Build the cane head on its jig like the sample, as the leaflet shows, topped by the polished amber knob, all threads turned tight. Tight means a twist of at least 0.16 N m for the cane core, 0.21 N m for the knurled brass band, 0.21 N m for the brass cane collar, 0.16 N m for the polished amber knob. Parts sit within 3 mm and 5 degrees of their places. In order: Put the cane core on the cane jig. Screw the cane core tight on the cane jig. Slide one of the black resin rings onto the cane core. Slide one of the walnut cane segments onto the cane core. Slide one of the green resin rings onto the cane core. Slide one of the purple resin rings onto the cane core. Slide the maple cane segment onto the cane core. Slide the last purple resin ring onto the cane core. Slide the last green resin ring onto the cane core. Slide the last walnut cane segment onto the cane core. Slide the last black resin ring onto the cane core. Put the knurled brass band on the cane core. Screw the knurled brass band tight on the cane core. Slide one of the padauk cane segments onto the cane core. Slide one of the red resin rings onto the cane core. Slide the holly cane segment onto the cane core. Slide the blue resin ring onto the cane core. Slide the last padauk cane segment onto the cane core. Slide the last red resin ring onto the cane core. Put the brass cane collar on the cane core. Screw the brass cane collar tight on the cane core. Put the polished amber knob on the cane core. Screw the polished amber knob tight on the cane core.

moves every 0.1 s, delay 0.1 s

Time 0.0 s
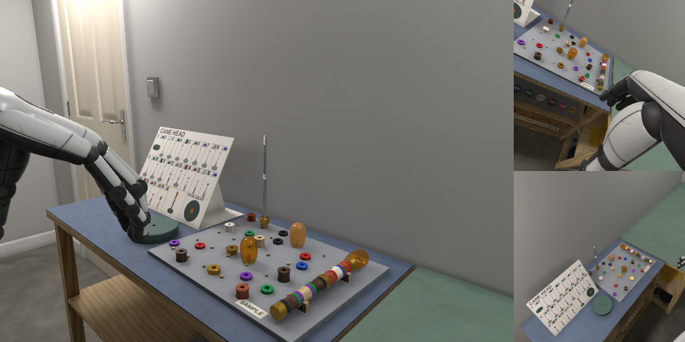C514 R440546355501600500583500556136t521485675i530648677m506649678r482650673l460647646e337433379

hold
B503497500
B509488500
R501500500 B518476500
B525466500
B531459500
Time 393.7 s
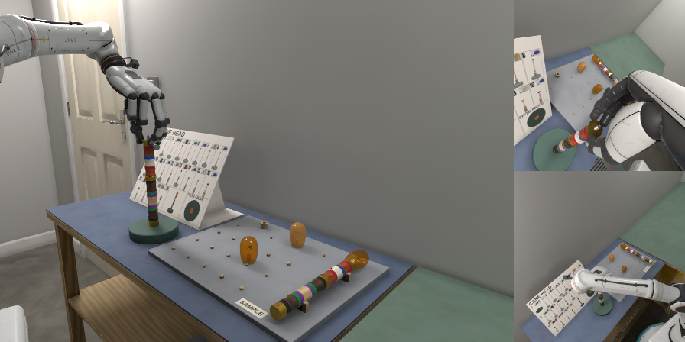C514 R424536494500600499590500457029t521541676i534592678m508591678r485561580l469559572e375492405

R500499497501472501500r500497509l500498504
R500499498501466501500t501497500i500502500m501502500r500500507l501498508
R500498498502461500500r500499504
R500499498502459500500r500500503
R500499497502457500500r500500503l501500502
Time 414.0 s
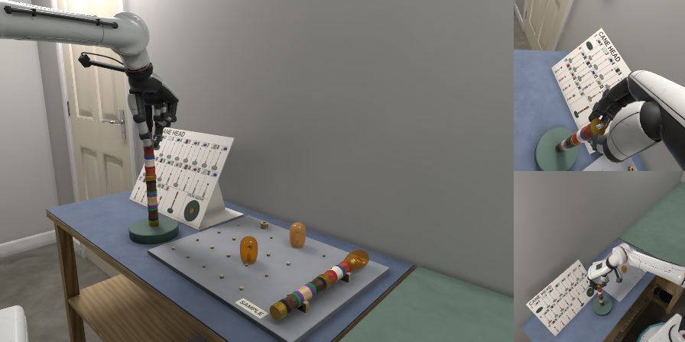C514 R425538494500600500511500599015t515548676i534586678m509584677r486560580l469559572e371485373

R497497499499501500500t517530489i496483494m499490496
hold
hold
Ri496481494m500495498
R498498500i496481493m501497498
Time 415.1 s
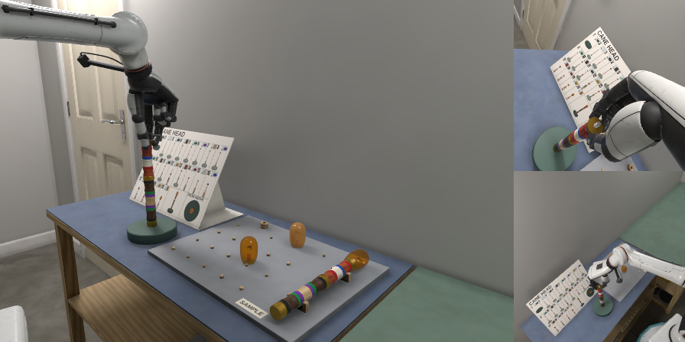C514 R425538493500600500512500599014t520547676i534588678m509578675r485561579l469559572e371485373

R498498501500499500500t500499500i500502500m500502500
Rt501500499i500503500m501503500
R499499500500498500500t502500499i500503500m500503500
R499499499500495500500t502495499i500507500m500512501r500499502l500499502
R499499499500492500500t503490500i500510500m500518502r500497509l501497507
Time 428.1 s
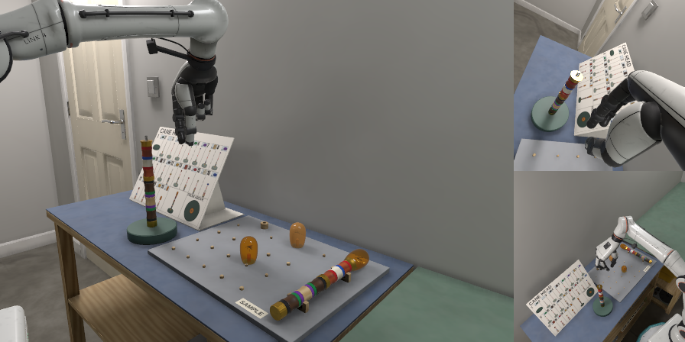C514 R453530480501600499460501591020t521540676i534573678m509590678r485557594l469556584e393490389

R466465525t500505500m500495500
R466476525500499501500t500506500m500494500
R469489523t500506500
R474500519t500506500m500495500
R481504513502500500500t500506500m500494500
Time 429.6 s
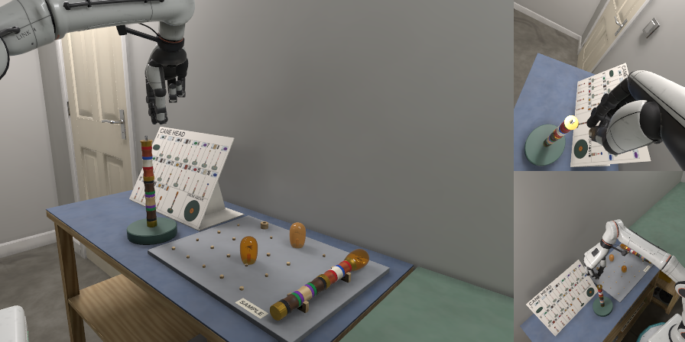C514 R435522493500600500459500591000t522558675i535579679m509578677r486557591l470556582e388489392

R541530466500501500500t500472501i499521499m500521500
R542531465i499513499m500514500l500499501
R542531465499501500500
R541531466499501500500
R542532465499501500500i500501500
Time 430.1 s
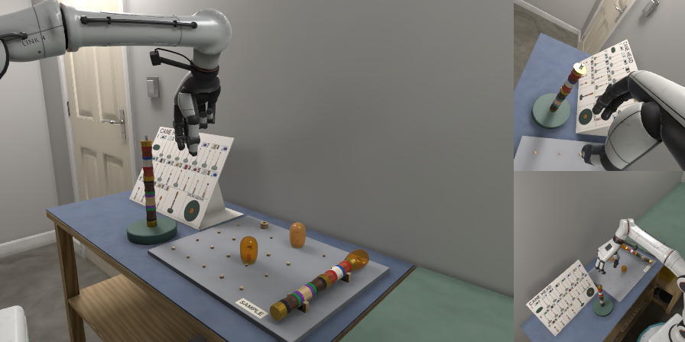C514 R458539476499600500460499592061t522525677i534607678m509608678r486557594l470555584e392489388

R542531465
R542531465499501499500
R542531465
R541533466499501499500
R538534469
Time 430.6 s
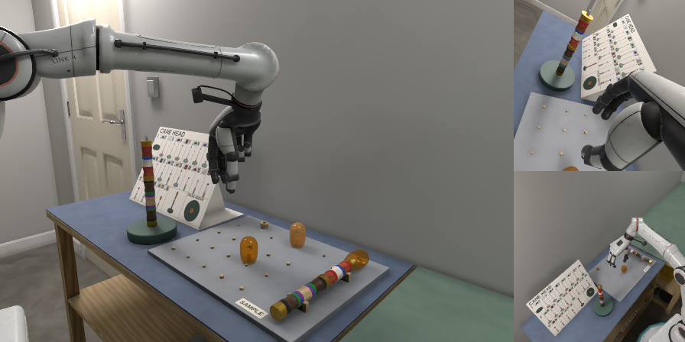C514 R483558457499600500462499592062t522525677i534608678m509608678r486557594l470555584e404493387

R530536475
R519540483
R509538491500501499500
R503532497
R500521499
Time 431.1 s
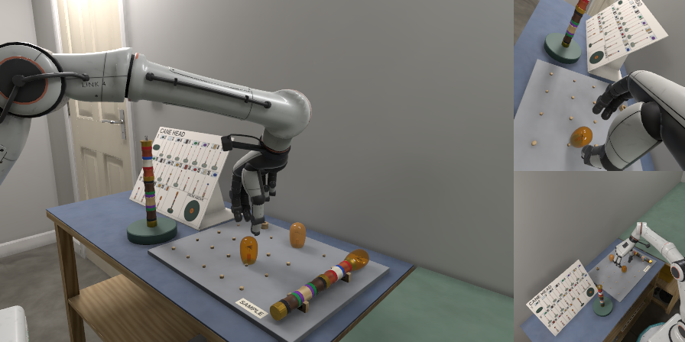C514 R495579448499600500463499593062t522525677i534608678m509608678r486557594l470555584e416499386

R498508500
hold
R499498500
hold
R500504500t500506500i500495500m500495500
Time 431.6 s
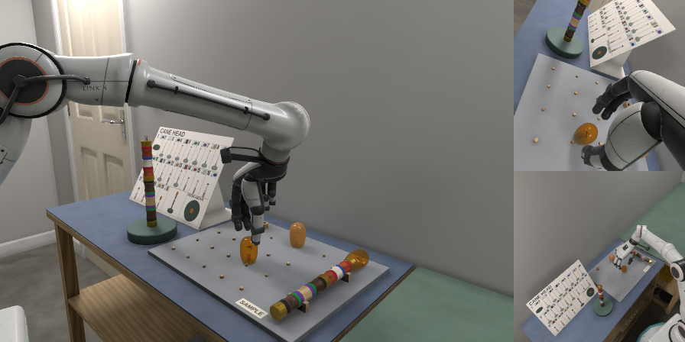C514 R495582448500600500463500593062t522525677i534608678m509608678r486557594l470555584e416499386

R500512501
R499517502i500495500m500495500
R499519501t500504500i500495500m500495500
R499517500t500504500i500495500m500495500
R499512499i500495500m500495500
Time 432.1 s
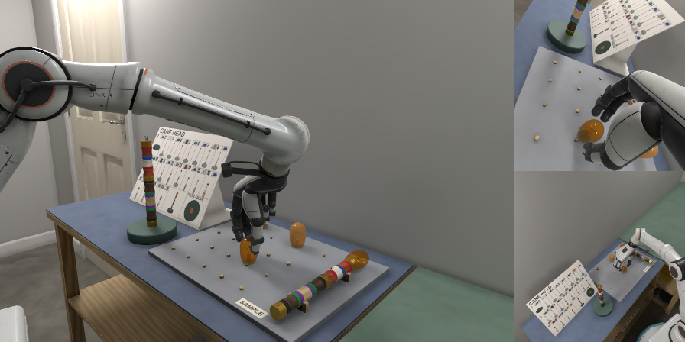C514 R495590448500600500463500593048t522531677i534601678m509601678r486557594l470555584e417501387

R500507499t500504500i500495500m500495500
Rt499504500i500495500m500495500
Rt499505500i500495500m500494500
Rt499500500i500495500m500494500
Ri499500500m500494500
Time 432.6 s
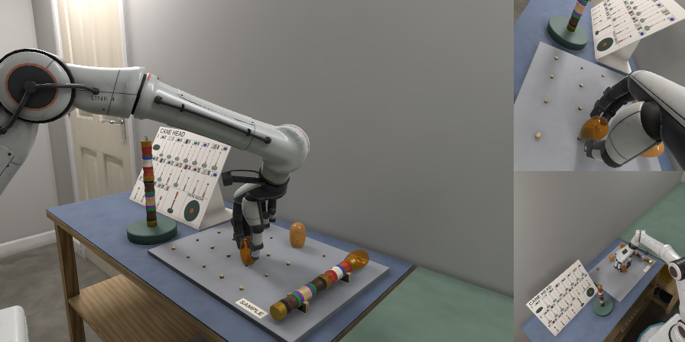C514 R495593448500600500463500593037t521536677i534594678m509593678r486557594l470555584e418501387

Rt501507499i499497499m500498499
Rt502519496i499494498m500496497r500501496l501501497
Rt502522495i499492498m500494497r500500496l501501496
Rt501519495i499491498m499493497r500500496
Ri499490498m499491497r499500496l501501496
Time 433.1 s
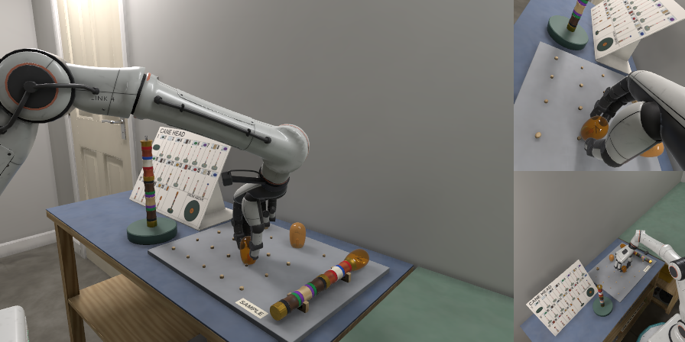C514 R495593448500600500463500593034t521538677i534594678m509592678r486557590l470556581e418501387

R499499500r499500496
R499496500i499489497r500501496l501501497
R499491500r500501496l500501497
R498482501
R496472502m500492497r500501496l500501497
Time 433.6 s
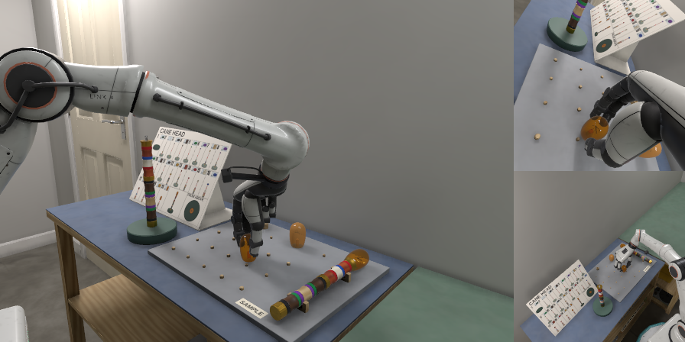C514 R495591449500600500463500593033t521538677i534593678m509592678r486558584l470558576e418501387

R489463508t502520495l500501497
R479458516t502522494i498489497m500490496r499501497l500501497
R471455522499499500500t502525493i498487496m500489496r499502498
R467457524t502526493
R466459525500499501500r500502499
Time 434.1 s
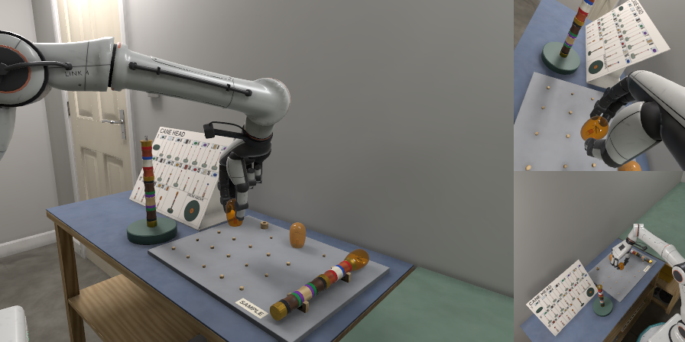C514 R485570456501600500462501593033t521538676i534593678m509592678r486560580l469559573e409496387

R466459526
R466459526
R466459526500499500500
R466459525500498500500
R466459525
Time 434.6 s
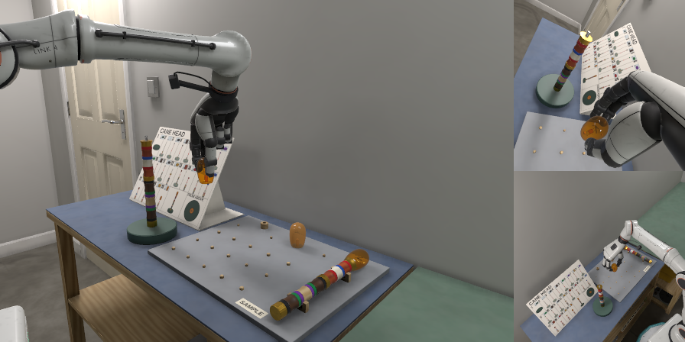C514 R466547470501600499461501592033t521538677i534593678m509592678r486561580l469559572e397491387

R466458525501499501500
R466458526
R467460525
R467462525
R468471524501499500500
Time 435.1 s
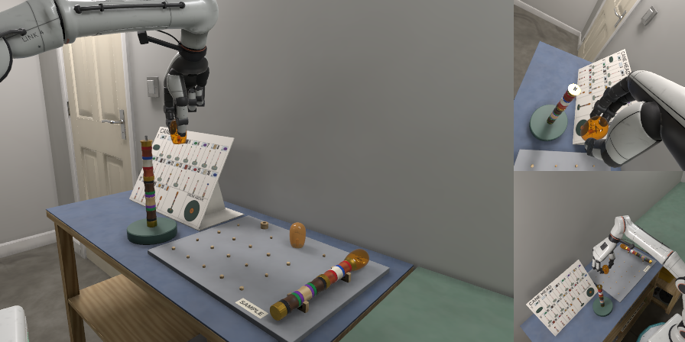C514 R447525484500600499460501591033t521538677i534593678m509592678r486561580l469559572e391490390

R468483524
R471495521
R477503516
R485504510
R493502503
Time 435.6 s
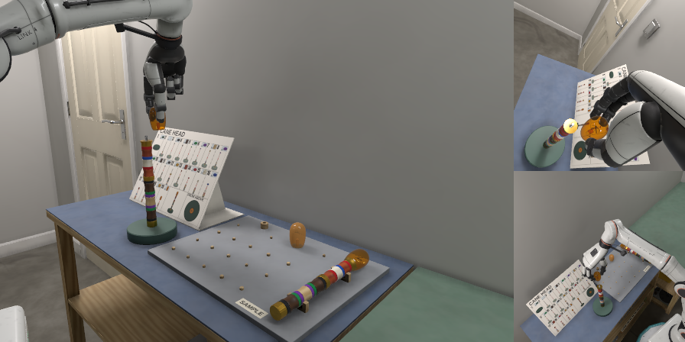C514 R431520496500600499459501591033t521538677i534593678m509592678r486561580l469559572e388490393

hold
Rt503526493m499489496
hold
hold
hold
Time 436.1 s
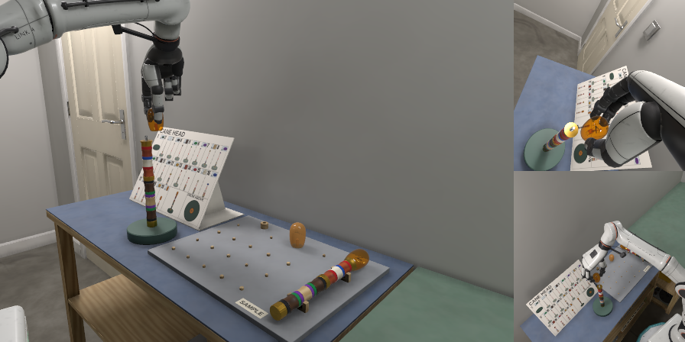C514 R430521496500600500459500591033t521538677i534593678m509592678r486561580l469559572e387489392

R501499498
hold
hold
hold
R491500495500500502500
R483501491501500504500
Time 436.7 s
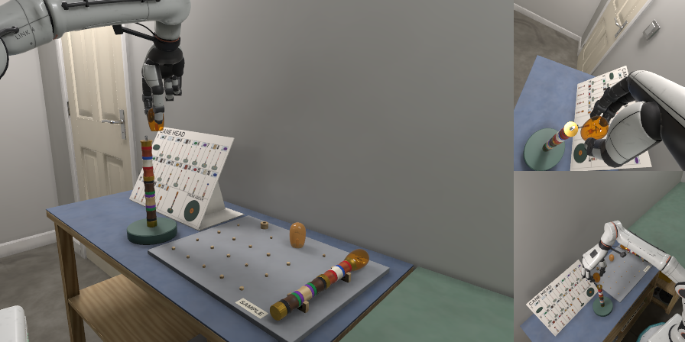C514 R430521496500600500459500591033t521538677i534593678m509592678r486561580l469559572e387489392

R483501491
R488501494
R495502497
R499503498
R500504498
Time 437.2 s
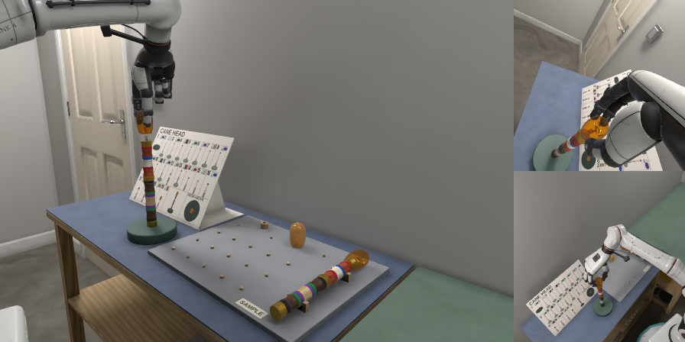C514 R424522494497600501459498591033t521538677i534593678m509592678r486561580l469559572e383487387

R500505499
R500505499
R499504498
R499502498
hold
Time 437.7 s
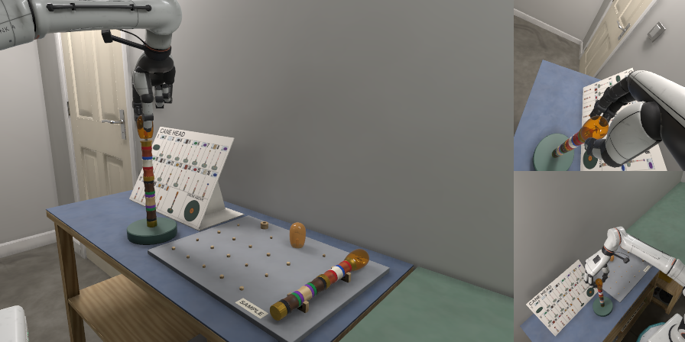C514 R424525494497600501459498591033t521538677i534593678m509592678r486561580l469559572e382487386

hold
R500500498500506500500
R500500498500514500500
R499500498500523500500
R499500498500530499500
R499500497500532499500
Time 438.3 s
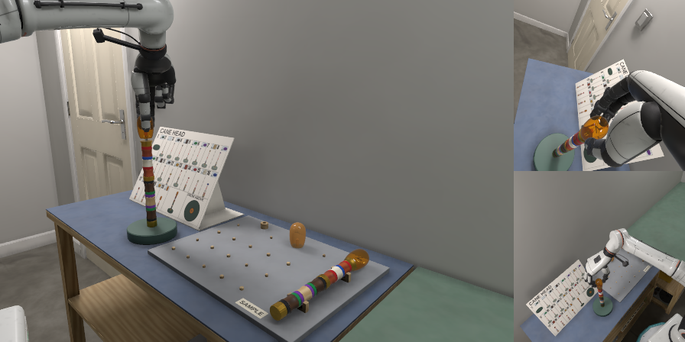C514 R424525493496600501478499598033t521538677i534593678m509592678r486561580l469559572e378486382

R499500497501531499500
R499500498501530499500
R499500498500529498500
R499500498500528498500
R499500498500529499500t504525493i498485496
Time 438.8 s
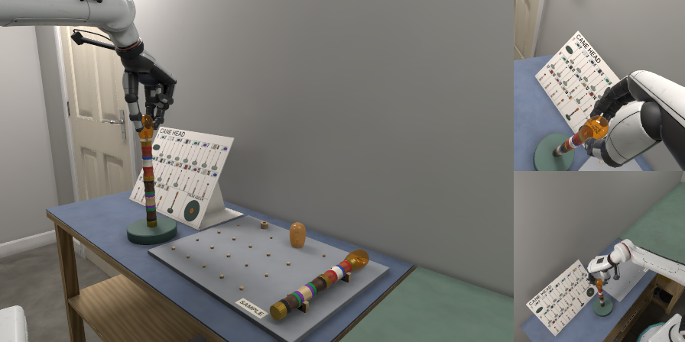C514 R424525493497600503535499594033t521538677i534593678m509592678r486561580l469559572e369485370

R500500498500530499500
R499500499499533499500
R499500499499537499500
R499499499499541499500
R499499500499542499500
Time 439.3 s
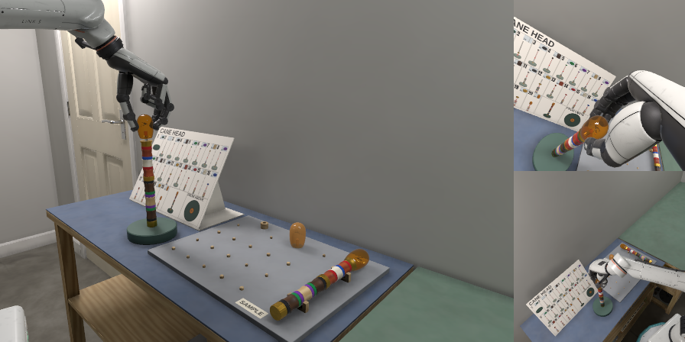C514 R423525493499600504583498555033t522538677i534593678m509592678r486561580l469559572e370485371

R500499500498541499500
R500498500498538499500
R500498501498535499500
R501497500498528500500
R501496500499521500500
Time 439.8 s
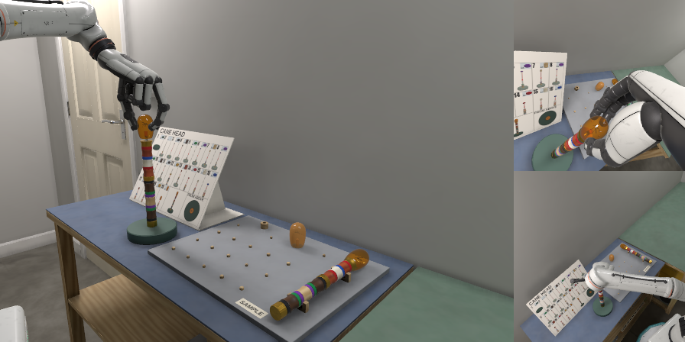C514 R423526493503600503599498483033t522538677i534593678m509591678r486561580l469559572e373487392

R501494500499511500500
R501493500
hold
hold
Rt502513497i499493498m500494498
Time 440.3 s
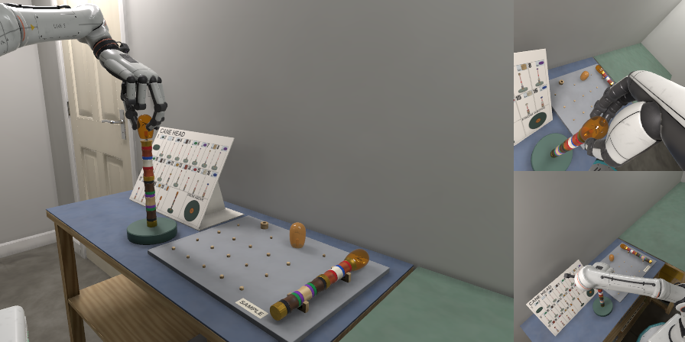C514 R423525493502600501593498465033t521538677i534593678m509592678r486561580l469559572e374490400

Rt499500500i500500501m500499500
R501493499501499499500t500499500i500501500m500501500
R501494499501498499500t500499500i500502500m500502500
R500498498500496500500t501499499i500502499m500502499
R500500499500493500500t501498500i500503500m500503500
R501499498500488500500t501493500i500507500m500508500r500500504l501498504
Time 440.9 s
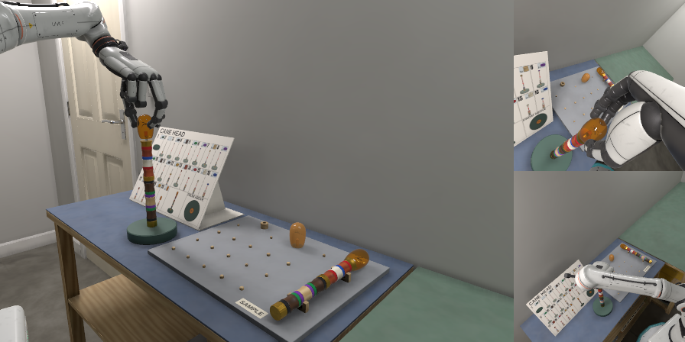C514 R423524493503600501595498468038t521536677i534595678m509594678r486561580l469559572e374490399

R501499498500481500500t500494500m500507500r500499506l500498504
R501499498501473500500t500497500r500495507l501497508
R500499498501466501500t500501500r500497508l500499505
R500498498501461501500r500501505l500500505
R500498499501458500500r500501505l500500502
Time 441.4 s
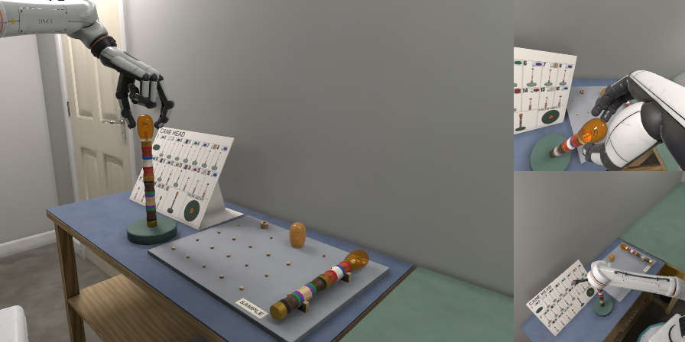C514 R423524493501600501599499510051t521530677i534602678m509602678r486557588l469556580e372486385

R499498499502458500500r500500503l501500502
R499498498502461501500l501500502
R500498498502465501500r500499502l501500502
R501498499502468501500l500499502
R501497499502470500500
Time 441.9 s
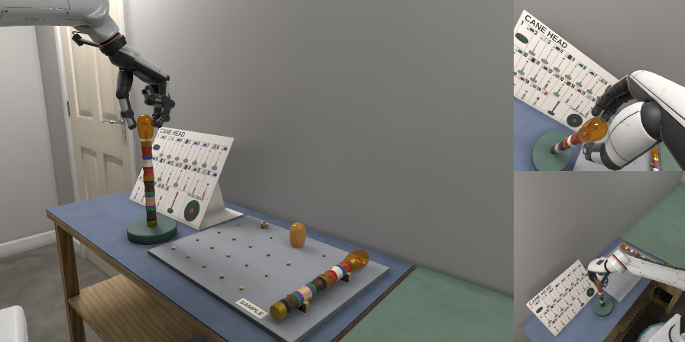C514 R423524493499600500565500576050t521531677i534602678m509602678r486557593l470556583e370485371

R501498499501471500500
R500499498501472501500l501500500
R500499498501472501500
R500498499501471501500
R500498499500470501500
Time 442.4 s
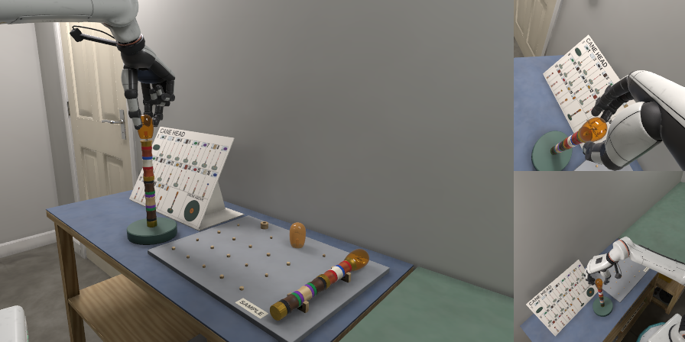C514 R423523493500600500514500599049t521531677i534602678m509602678r486557594l470555584e372485374

R501499499500469501500
R501499499500467501500
R501500500499466501500
R500499500499465502500
R500499500499465502500
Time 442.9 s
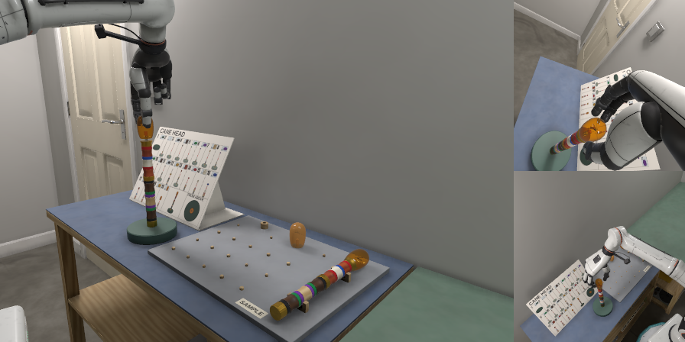C514 R424523493501600500454500589049t521531677i534602678m509602678r486557594l470556584e382487387

R500500500499467502500
R500500500499474502500
R500500499499482501500
R499499499499491501500
hold
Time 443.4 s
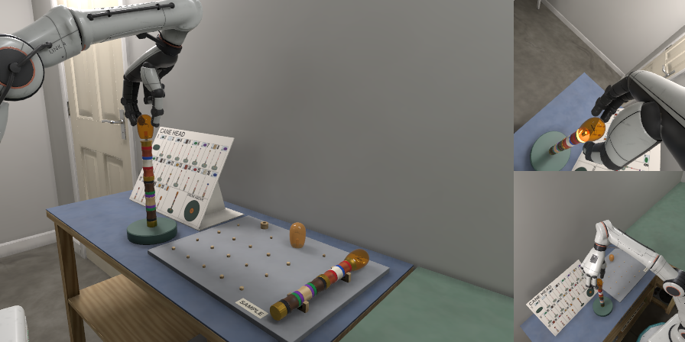C514 R424523494501600501415500553049t521531677i534602678m509602678r486557594l470556584e395495403

hold
hold
hold
hold
R500499497t500505500i500494500m500494500
R499500496
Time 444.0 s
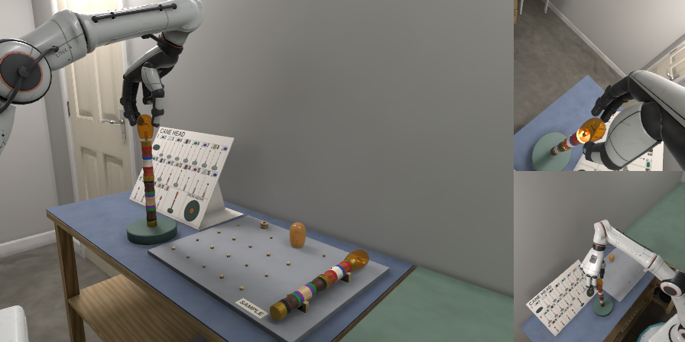C514 R424523494500600500414500552049t521531677i534602678m509602678r486557594l470556584e396496404

Rt500505500i500494500m500494500
R500499498499501500500t500504500i500493500m500494500
R500498498499502500500t500504500i500494500m500494500
R500499498500504500500t500504500i500498500m500499500
R500499498501509500500t500502500i499497499m500498499
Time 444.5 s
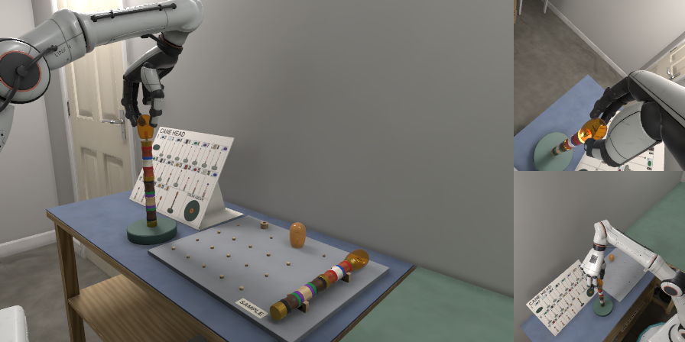C514 R423523493500600499415500553035t522537677i534594679m509594679r486557594l470556584e395495404

R500499498501515500500t501506498i499495498m500496498r500501498l500500498
R500500498500523499500t501510497i499493498m500493497r500500496l500500496
R500499498500531499500t502511497i499493498r500500496l501501496
R500499498501535499500r500500496l501501496
R500499498502536498500r500500496l501501496
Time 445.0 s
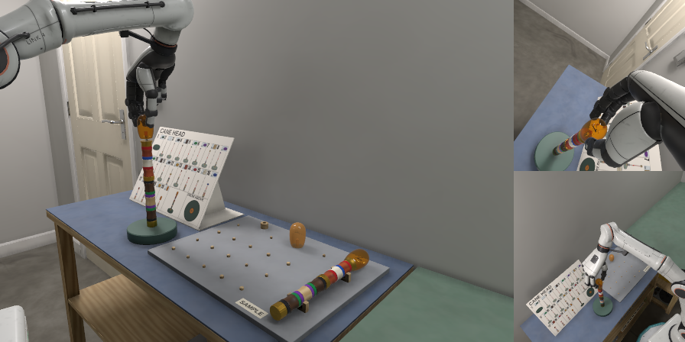C514 R423523493499600498439501579033t521539676i534592678m509593678r486557591l470556581e388490394

R500499498502535498500r500500496
R500499498501534498500r499501496l500501497
R500499498501532498500r499501496l500501497
R499499498501531498500
R499499497501530498500r500501496l500501497
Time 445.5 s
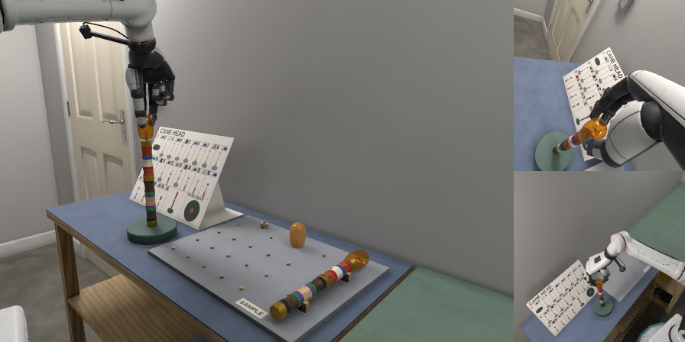C514 R423523493499600499499501600033t521539676i534592678m509593678r486558585l470558576e374485378

R500499498501530498500
R500499498500530498500
R499499498500530498500r500502498l500501499
R499499498500532499500
R500499498499535499500
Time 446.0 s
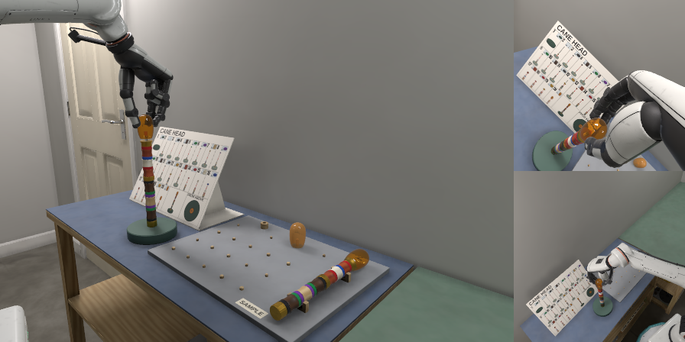C514 R423523493499600500554500584033t521539676i534592678m509593678r486559581l469559573e370485371

R500499499499539499500r499502499
R499499499499543499500
R499499499499543499500
R500499499498541499500
R500499499498539499500
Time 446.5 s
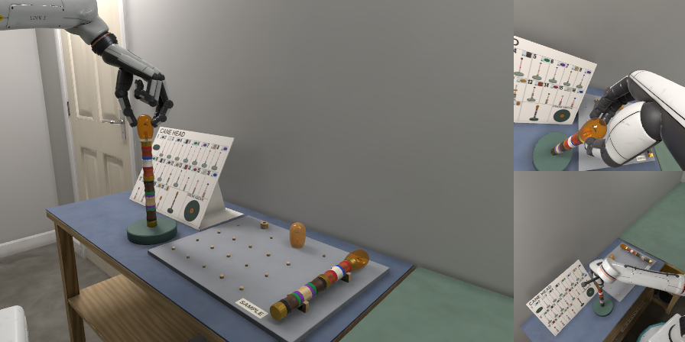C514 R423523493499600501597500524033t522539676i534593678m509593678r486561579l469560572e372485381

R500498500498534500500
R500498500498527500500
R500499499498519500500
R499499499499510501500
R500498499499503501500
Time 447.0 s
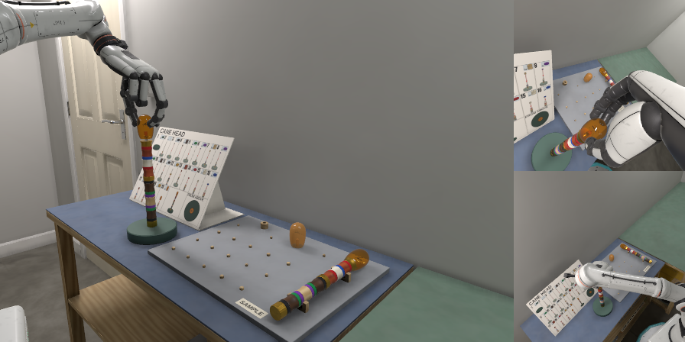C514 R423523494501600501595500467033t521539676i534593678m509593678r485561579l469560572e374490401

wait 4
R499498498
R499497498
hold
hold
Rt501505499i499497499m500497499
Rt501500500i500500501m500499500
R499497498500499500500t500499500i500501500m500501500
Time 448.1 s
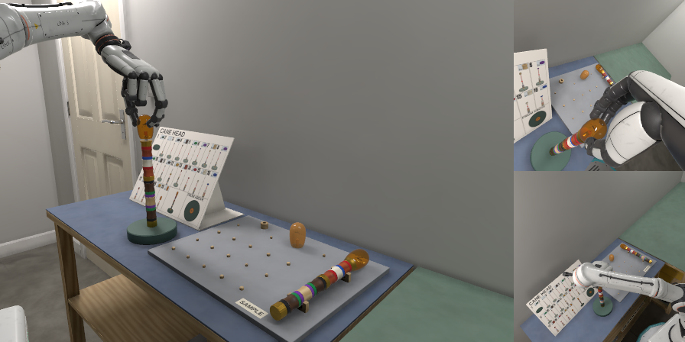C514 R423523494500600500594500465033t522539676i534593678m509594678r485561579l469560572e375491403

R499498499500498500500t500498500i500501500m500502500
R499499499500497500500t499498500i500502499m500502499
R500500499500494500500t500497500i500502500m500503500
R500499498500488500500t500495500i500507499m500507499r500498505l501497503
R500499498500481500500i499506500m500505500l500498504
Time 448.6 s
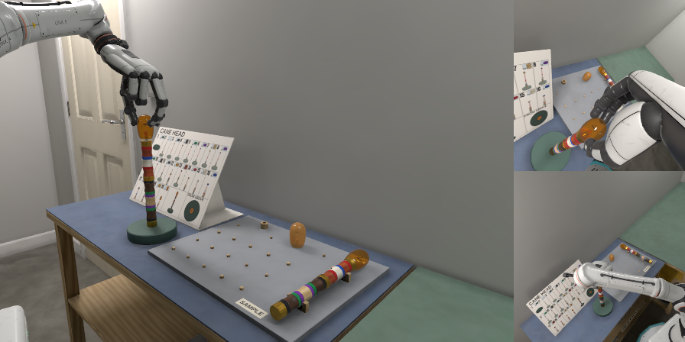C514 R422523494500600499596500471039t522536676i534596678m509597678r485561579l469560572e374490401

R500499497501473500500r500497510l501497508
R500499497501467500500t500498500r500499506l500499505
R500499497502462500500r500500505
R500499498502459501500r500500503l501500502
R500499498502457501500r500500503l501500502
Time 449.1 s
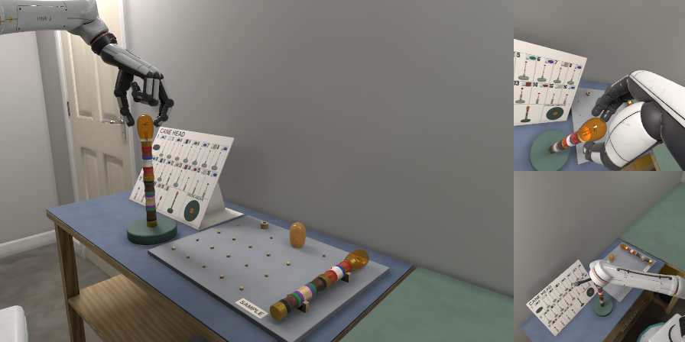C514 R423523493500600498597501524049t522531676i533602678m509602678r486558589l469556580e372486383

R500499498503459501500r500500503l501500502
R501498497503463500500r500499502l500500503
R502498497503467500500r500499502
R501499498502470501500l501500502
R501499499502471501500l501499501
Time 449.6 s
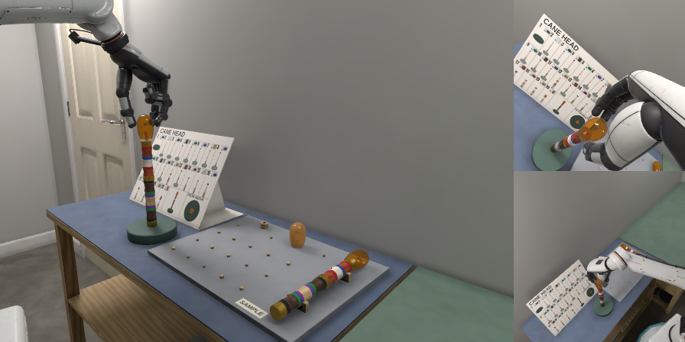C514 R422523493500600498554501584050t522531676i533602678m509602678r486557593l469556584e370485371

R501499499502471501500
R502499498501472501500
R502499498501471501500
R501500499500470501500
R501500499500469502500
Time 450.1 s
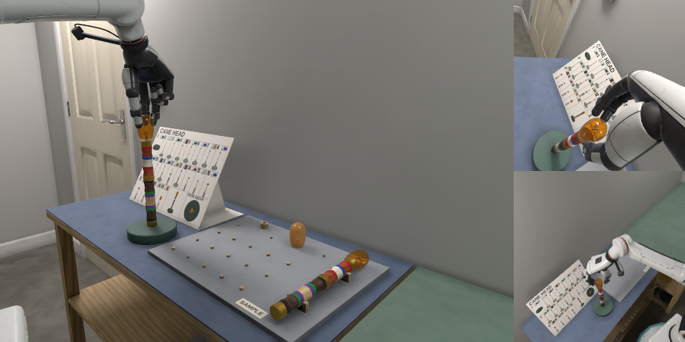C514 R423523493501600500501500600050t522531676i533602678m509602678r486557594l470555585e373485376

R501500499500467502500
R502499499500467502500
R501499499499466502500
R501500499499466502500
R500500499499468502500
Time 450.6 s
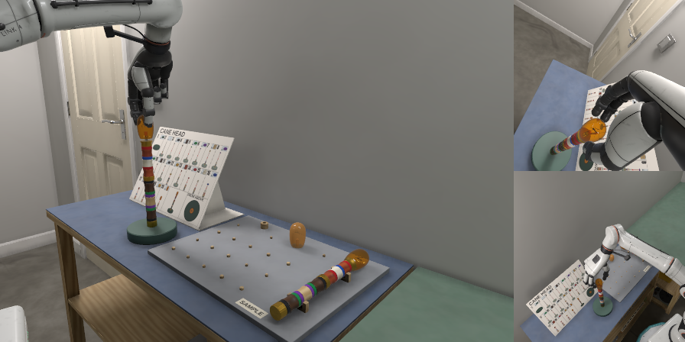C514 R423523493501600500442500582050t522531676i533602678m509602678r486557594l470555585e385489391

R500500499499475501500
R500500499499482501500
R499500498498491501500
R500500499498497501500
hold
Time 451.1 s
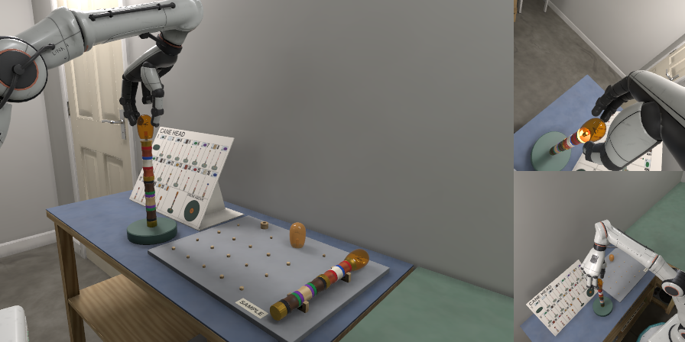C514 R424523493501600501414500551050t522531676i533602678m509602678r486557594l470555585e395495403

hold
R499499498
hold
R499499497
R499500497
